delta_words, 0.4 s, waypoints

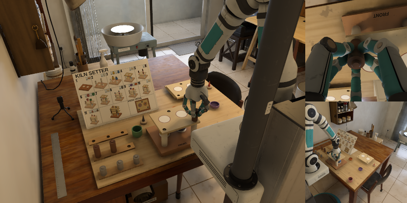R 171 681 884, 0 100 -1, -77 0 64, 21, tips 0 -19 146, 18 -6 146, 11 15 145, -11 14 145, -18 -6 146. Base. Camera 860, -2 57 82, 100 4 0

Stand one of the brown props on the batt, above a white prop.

R right 0 tipaway 0 open 5t500496500i503499500m502503500r498502501l496499500 B500500500
